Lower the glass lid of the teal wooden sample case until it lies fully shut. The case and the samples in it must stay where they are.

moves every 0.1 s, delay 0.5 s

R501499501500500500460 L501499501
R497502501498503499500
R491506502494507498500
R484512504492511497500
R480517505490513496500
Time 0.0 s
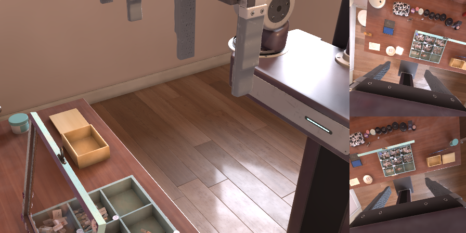C533 R476560428500600500446500584110e529503460 L513559362500600500446500584110e572506383

R478520504489514495500
R479521503489514495500
R480522501489514496500 L502499500
R481523500489514496500
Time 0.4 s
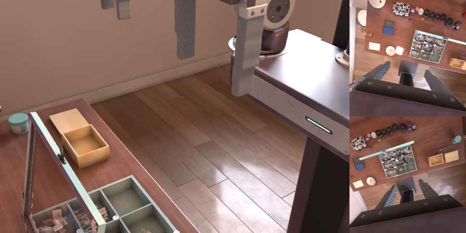C533 R473562428502600494452506588070e528503461 L513559362500600500446500584110e571506383

R482524499489514496500
R482525498489514496500
R482525497489514496500
R482525495489515496500 L501500500
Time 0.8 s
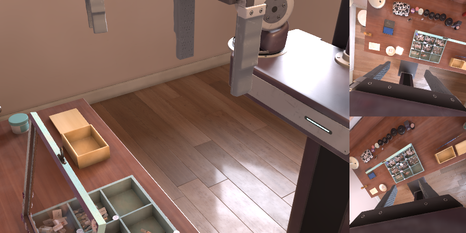C533 R463571429508597478473523593070e520506463 L513559362500600500446500584110e571506383

R483525493489515496500
R484525492490514496500
R485525490490514496500
R485525488489514496500
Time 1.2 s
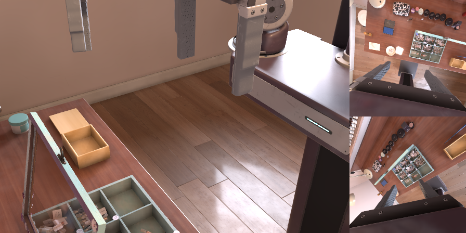C533 R454582429508591460495540591070e512510466 L513559362500600500446500584110e572506383

R485524486489514496500
R486524484489515496500
R487523482489515496500
R489521480489514496500
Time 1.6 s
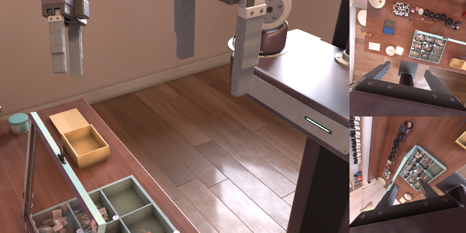C533 R447592426505585447514552584070e505516469 L513559362500600500446500584110e572506383

R491517479489514496500
R493513480489514496500
R496510484490512497500
R498506488492510497500
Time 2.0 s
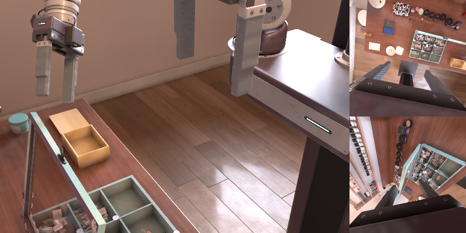C533 R440605419497573432538564567070e498522470 L513559362500600500446500584110e572506383

R499502492495507498500
hold
hold
hold
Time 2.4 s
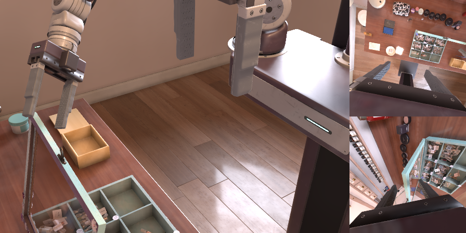C533 R435612411487562423555569547070e493528468 L513559362500600500446500584110e572506383

hold
hold
R502498499
R503498499
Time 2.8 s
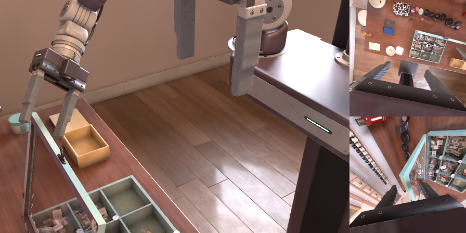C533 R434614409482558421560570538070e492530467 L513559362500600500446500584110e572506383

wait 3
R505501503500500500465
R510504506
R517506510
R524507513
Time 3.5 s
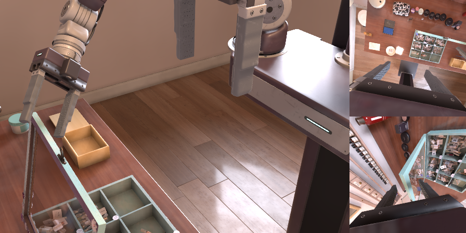C533 R435614408482558421560571538070e493529467 L513559362500600500446500584110e572506383

R531512518
R535517521
R537522521
R536526521
R534531520
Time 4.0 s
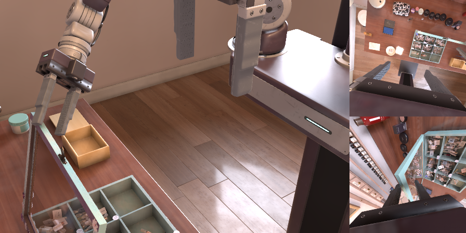C533 R438615411482558421560571538035e493528469 L513559362500600500446500584110e572506383

R531536518
R529539516
R527541516
R524544514
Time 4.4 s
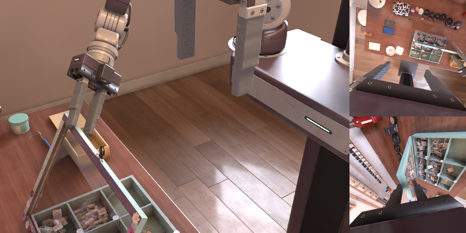C533 R452623419481558420560571537035e494527474 L513559362500600500446500584110e572506383

R521545512
R517542509
R512538507
R509533505
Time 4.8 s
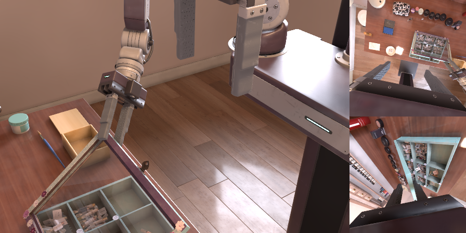C533 R465638428481557420560571537035e489536481 L513559362500600500446500584110e571506383

R507528503
R505522502
R504516502
R504511503
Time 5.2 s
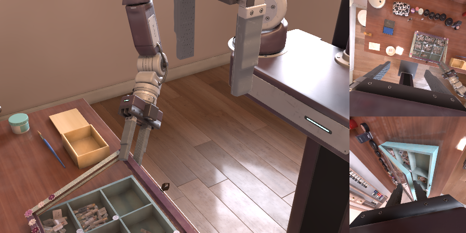C533 R474657433482557420560571537035e483554488 L513559362500600500446500584110e571506383

R505507503
R505505502
R505503502
R505502502
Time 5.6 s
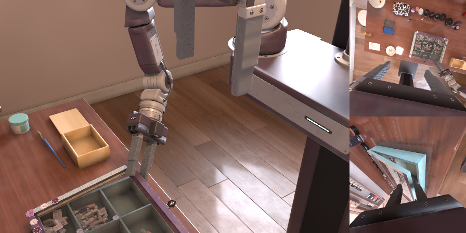C533 R477670435482558420560571538035e482568491 L513559362500600500446500584110e571506383

R505502502
R503502501
hold
hold
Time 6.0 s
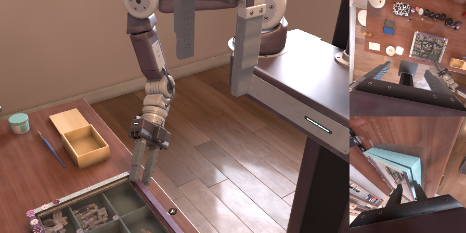C533 R478674436482558420560571538035e482572492 L513559362500600500446500584110e571506383

hold
R504486510500500500540
R507473522500500501540
R508464530500500501540
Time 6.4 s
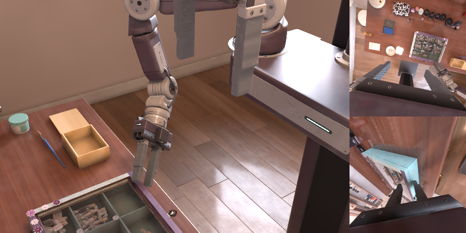C533 R479676437482558421560571538035e483573494 L513559362500600500446500584110e571506383

R509461532500500500540
R508465529500500499540
R507473522500499500534
R504485511500499500500
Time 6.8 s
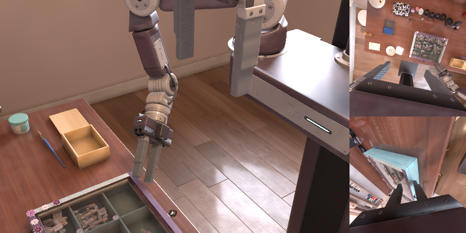C533 R480672440482558421560571538035e483571496 L513559362500600500446500584110e571506383

R502495503
hold
hold
hold
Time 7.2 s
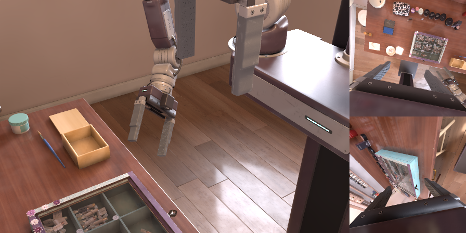C533 R483657453481558421560571538110e490556508 L513559362500600500446500584110e571506383

hold
hold
hold
hold
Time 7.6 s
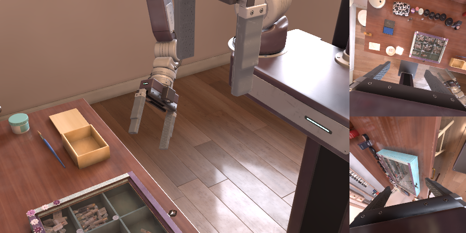C533 R483655454482558421560571538110e493552511 L513559362500600500446500584110e571506383

hold
hold
hold
hold
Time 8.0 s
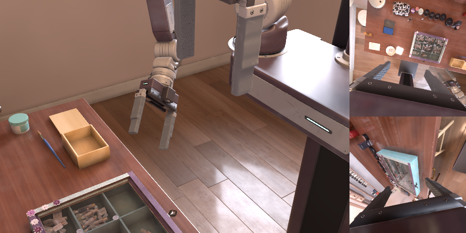C533 R484655454482558421560571538110e493552511 L513559362500600500446500584110e571506383

hold
hold
hold
hold
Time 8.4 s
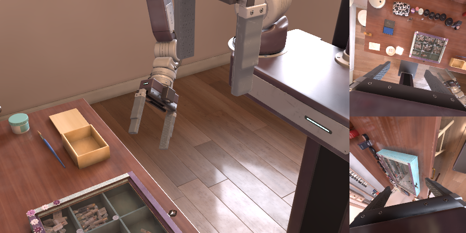C533 R484655454482558421560571538110e493552511 L513559362500600500446500584110e571506383

done
